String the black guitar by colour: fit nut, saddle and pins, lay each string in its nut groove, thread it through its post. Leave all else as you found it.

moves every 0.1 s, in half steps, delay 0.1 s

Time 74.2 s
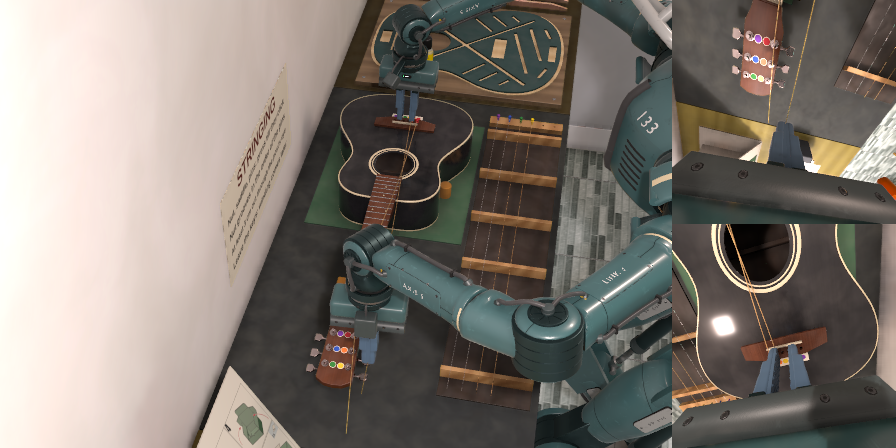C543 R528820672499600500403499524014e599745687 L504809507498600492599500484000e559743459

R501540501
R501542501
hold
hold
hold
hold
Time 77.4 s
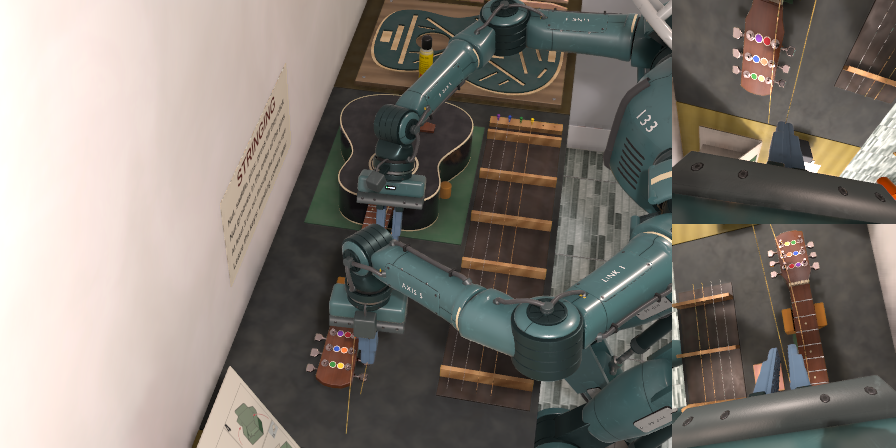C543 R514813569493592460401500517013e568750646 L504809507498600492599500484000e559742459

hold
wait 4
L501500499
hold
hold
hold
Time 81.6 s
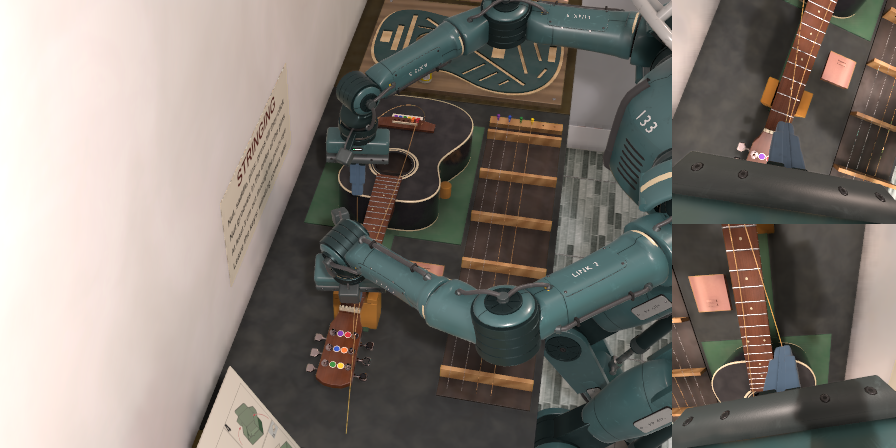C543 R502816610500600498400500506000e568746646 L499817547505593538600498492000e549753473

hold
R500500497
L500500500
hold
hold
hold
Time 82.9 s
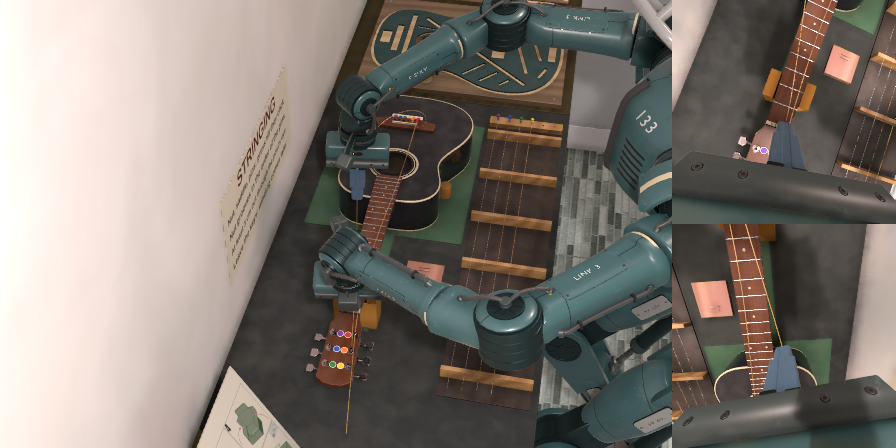C543 R502816607500600498400500506000e567746644 L499818544505593538600498492000e550754472

R499500493 L499502493
R499500493 L499502493
R499500493 L498504491
R499500493 L499504493
R500500494 L500502494
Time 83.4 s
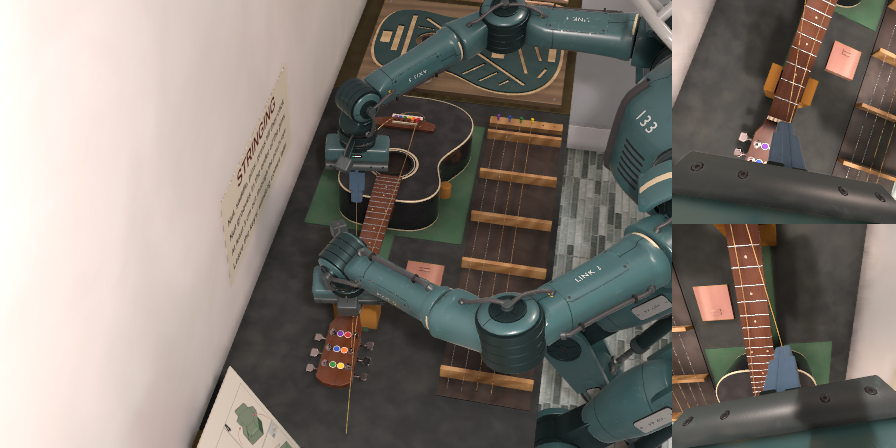C543 R502816605500600498400500506000e567746643 L499819542505593538600498492000e550754471

hold
hold
hold
R499500490 L499504490
R500500479 L498508477
R500500473 L499512472
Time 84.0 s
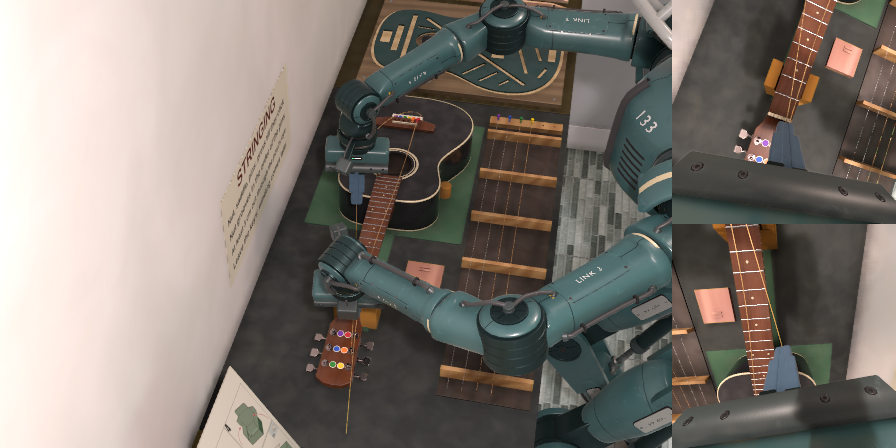C543 R502816604500600498400500506000e566746642 L498820540505593537600498492000e551754471

R498500477 L498512474
R499500487 L498506486
hold
hold
hold
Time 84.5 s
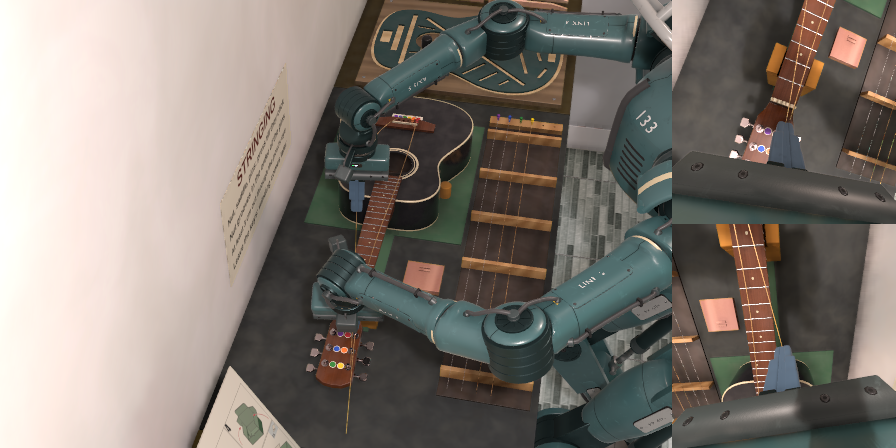C543 R502816599500600498400500506000e565746638 L498822536505592538600498492000e552755468

hold
hold
hold
L500500497500500500510
L500500497500500500508
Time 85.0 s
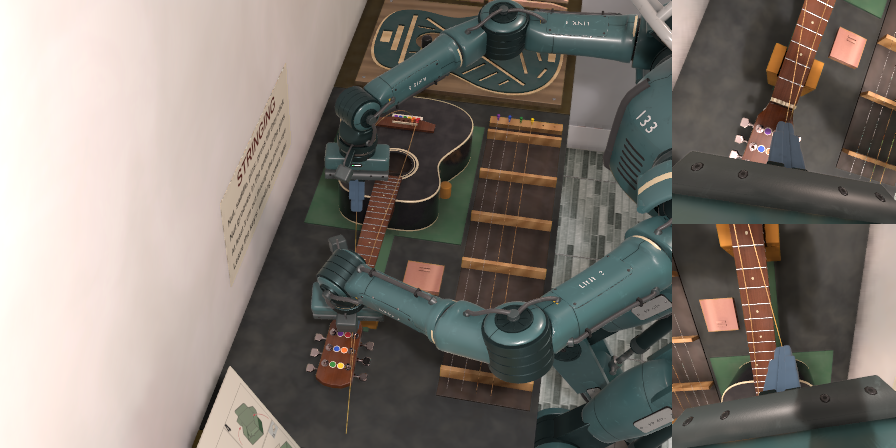C543 R502816599500600498400500506000e566746638 L498822536505592538600498492000e552755468

L500498500
L500498500
L500500497
L499502490e500492497
R500500497 L499500487
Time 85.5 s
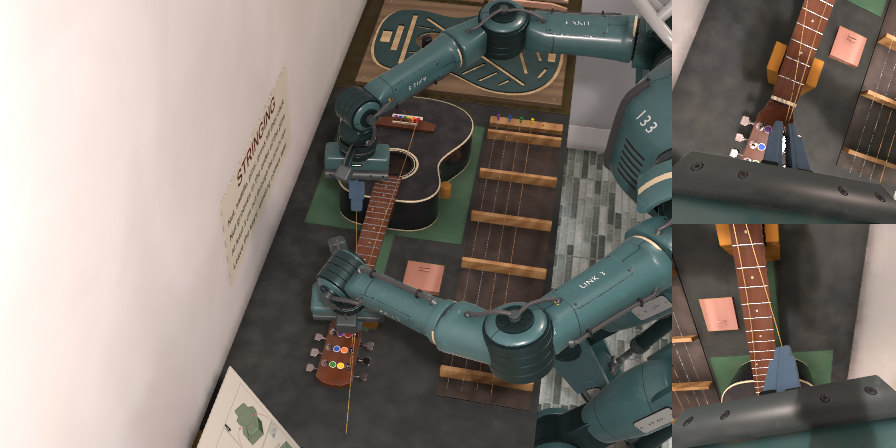C543 R502816600500600498400500506000e565746638 L498822535505593538600498492006e553755468

R502502487 L499492487
R503502476499504499500 L499482493497500500534
R505504463497506500500 L496478501490504501500
R508504455496506501500 L494480508480508505500
R508504452496506501500 L495482513473512506500
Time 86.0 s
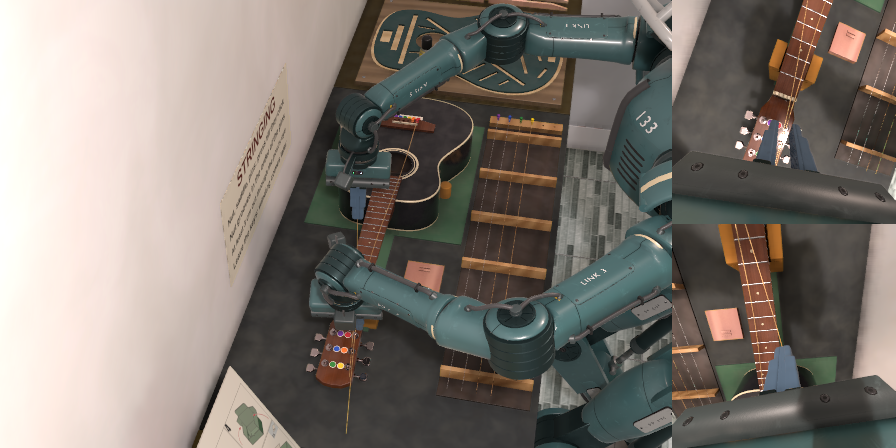C543 R503817593499600496400500509000e565747636 L497818534505594533599498490021e552752468

R508504452494506500500 L496480517471512507500
R508508449487508501500 L495480518471512507500
R507510448481512503500 L495480518470512506500
R507512451477514505500 L495484515474510504500
R507512451474512504500 L495488510483508505500
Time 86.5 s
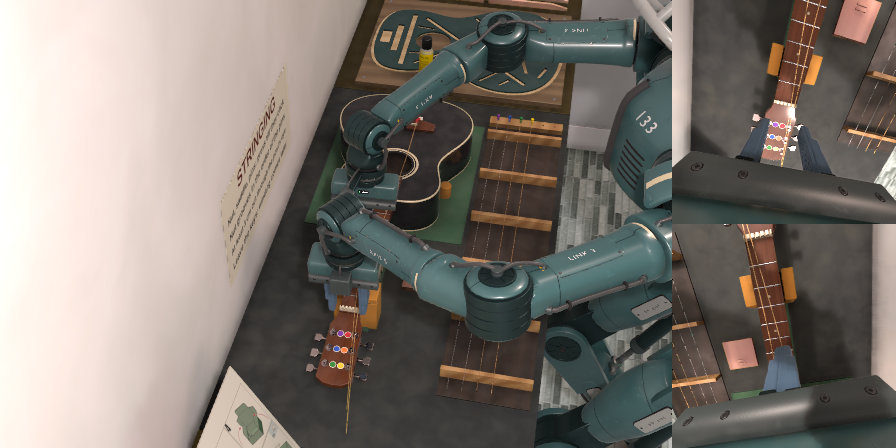C543 R505819580497599486401500517000e565749632 L496813538501600506598500479040e546746478

R505510458479510503500e505512514 L497494503491504502500
R504508469484508503500e500504506 Le500492506
R502504485491504502500e501502507
hold
R500502500
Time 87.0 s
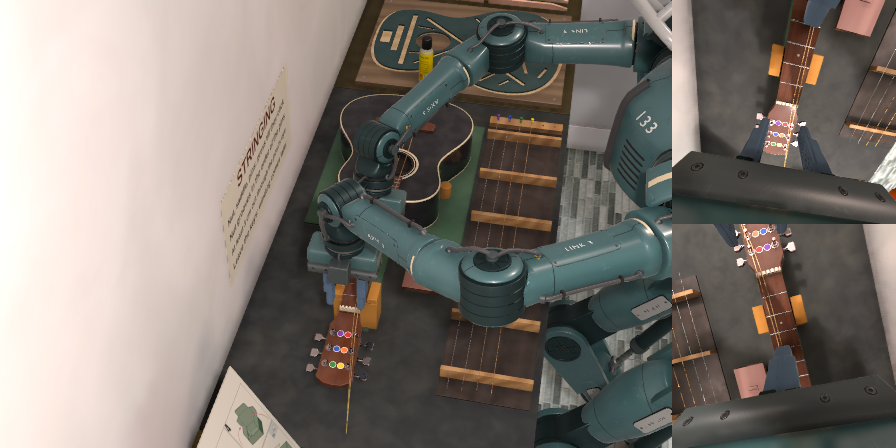C543 R506821571493596472403500524000e565751635 L496812539500600500597500477040e545744482

hold
hold
hold
R500498500500500500510 L513502499500500500476
R500498500500500500508 L529500496
R500496497 L547500492
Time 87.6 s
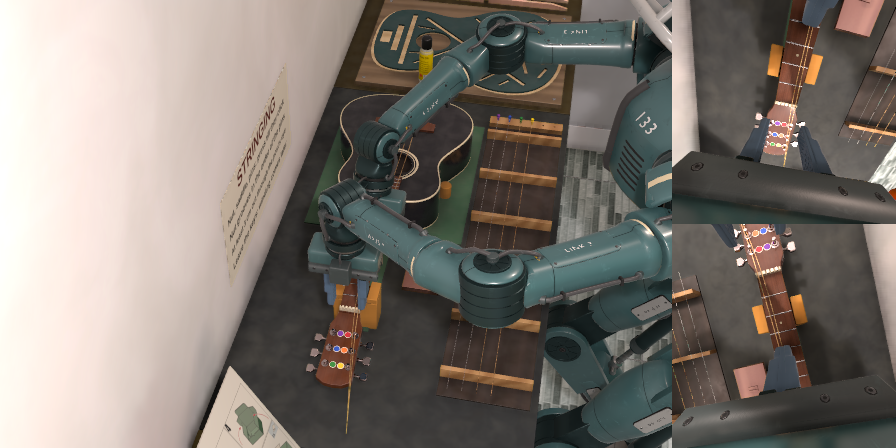C543 R506821572493596472403500524003e565752635 L497812539500600500597500477040e545744482

L563500489
R498494491 L570500488e520490460
R498492489 L573498488e523488457
R500484497 L574498489e523496460
R505478514500500500514 L574502487500498500500e525500462
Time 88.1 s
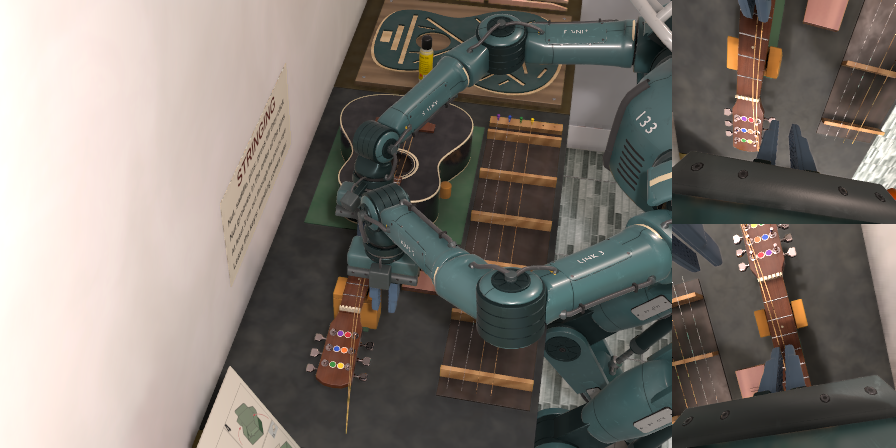C543 R506819570493596471403500524006e565751634 L513811536500600500597500477016e550743471

R517468539 L573504488e524498464
R530462559501500499500 L571506489
R549472577506500497500 L571512489
R564488585509500498500 L570520488
R569498588509500498500 L567532488
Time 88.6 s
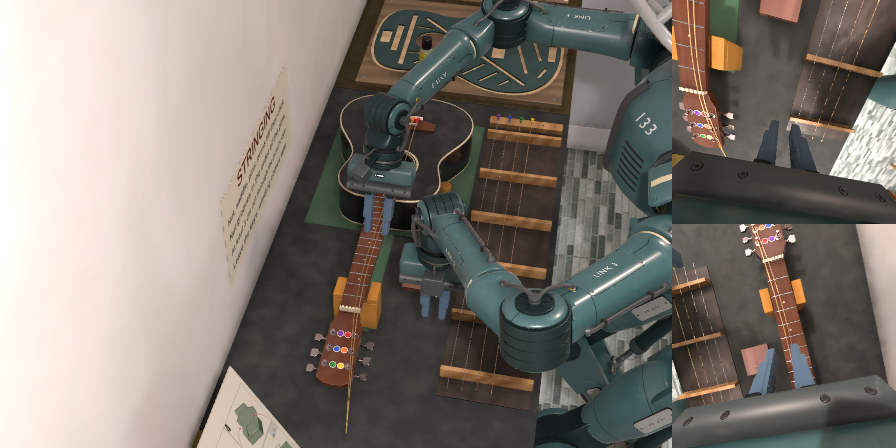C543 R512812582493596473403500524020e568745648 L533813533499600500597501478016e556743462

R571502590507498496500 L563538489
R571504590507498496500 L556546490
R569502591509500498500 L551550491
R569502591509500498500 L550550492e504518496
R569502588507500496500 L547548492
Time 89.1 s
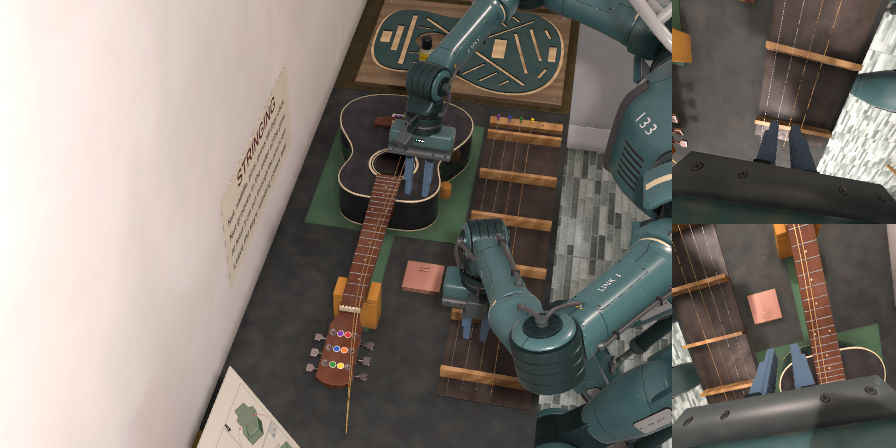C543 R529811604494598480403499524020e582740672 L548823530499600500597501477016e560749458

R571504590507498496500 L537538493
R571504590510498496500 L526526496
R569500588509500498500 L513512499
R569500588509500498500
R569502588509500498500
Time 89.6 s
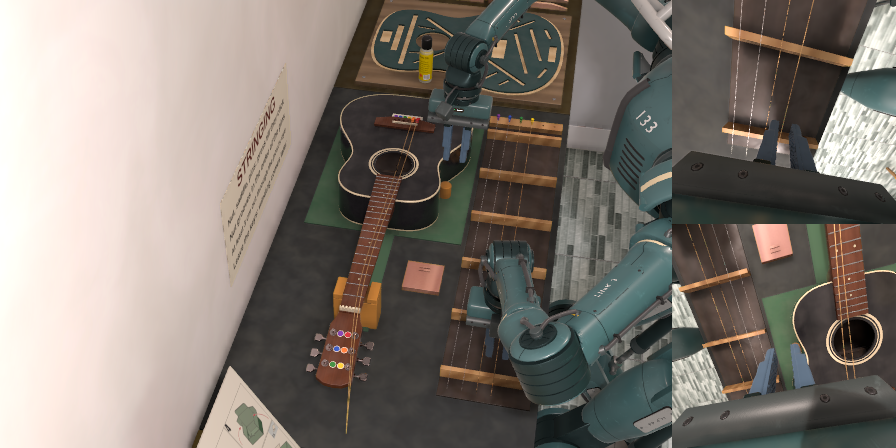C543 R550811631496599488403499523020e603738689 L558833529499600500597501477016e561753457

R568502590509498498500
R568502590507498496500e599506529
R569502588507500496500
R569504588509500498500
R568510590509500498500
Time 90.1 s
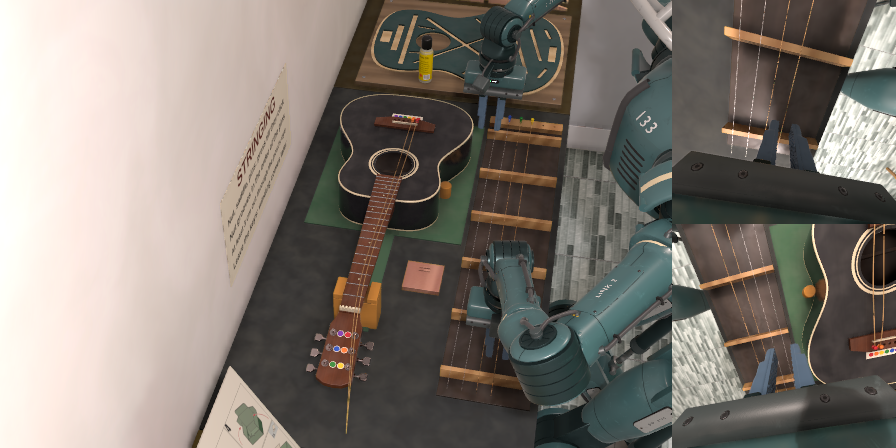C543 R569812655498600494403500523020e631741699 L558833529500600500597500477016e561753457

R565524587509500498500
R563538581
R559552576
R552562572
R545564564
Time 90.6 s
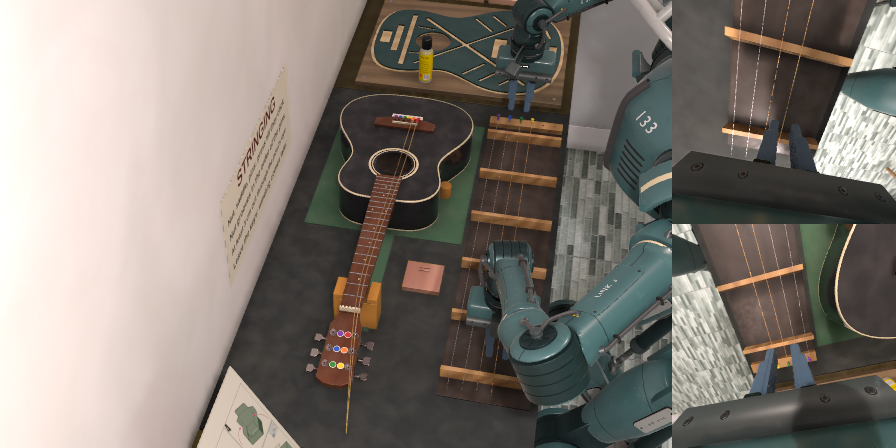C543 R586818676500600500403500522020e657748698 L558833529500600500597500477016e561753457

R540558556
R531544540
R517526525
R508512512
hold
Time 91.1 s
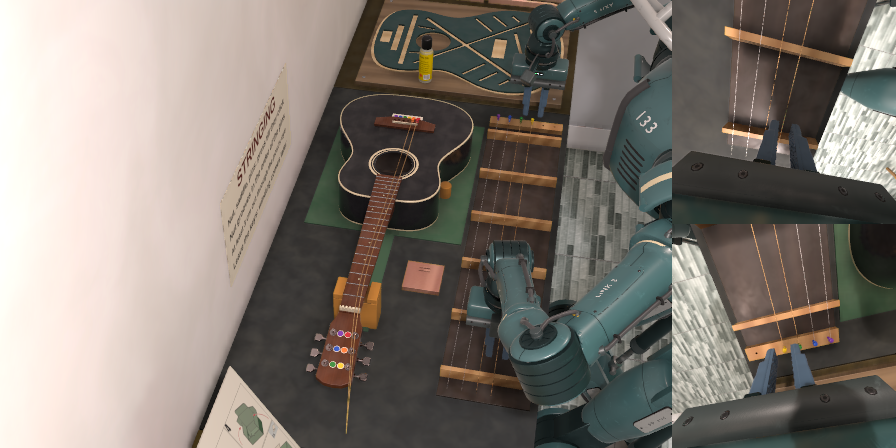C543 R597833691500600500403500522020e666749696 L558833529499600500597500477016e561753457

hold
hold
hold
R497508500500500500496 L499510499500498500500
R497518500 L499518499
R500522500 L500520500
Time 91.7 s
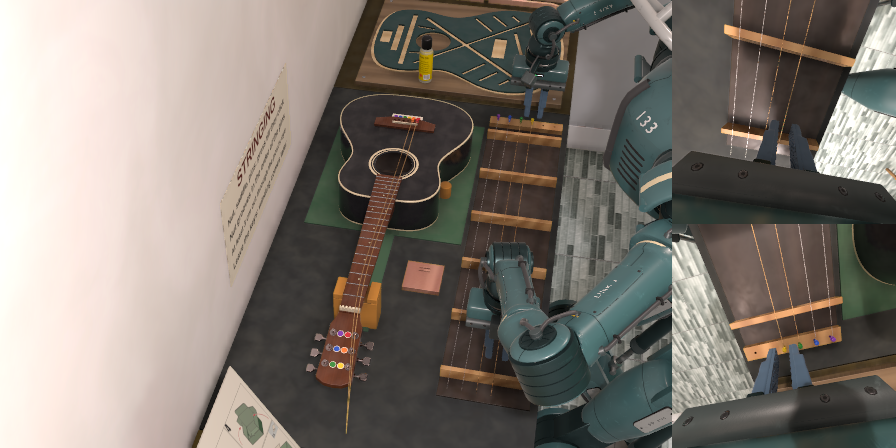C543 R597835691500600500403500522016e665749696 L558835528500600500598500478016e561753457

R503520500 L500518500500500500496
R500516500 L500512500
R499510499 L500508500
R500504500
hold
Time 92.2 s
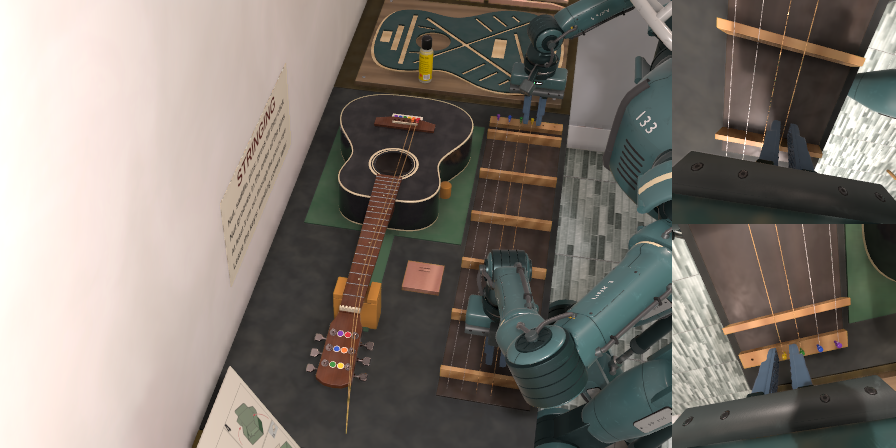C543 R597839691500600500403500522016e663749697 L558838528500600500598500478012e560755458

R500500500500500500484 L500500500500500500488
hold
hold
hold
hold
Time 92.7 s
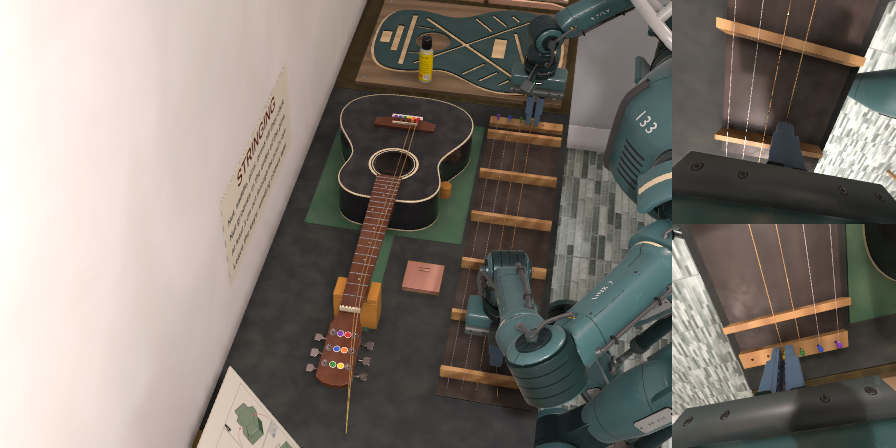C543 R597839691500600500403500522005e663749697 L558838528500600500598500478000e560755458

hold
R500488500 L500488500
R499476499 L499476499
R492466497 L494466497
R485460495 L487458495
R468450491 L475446490
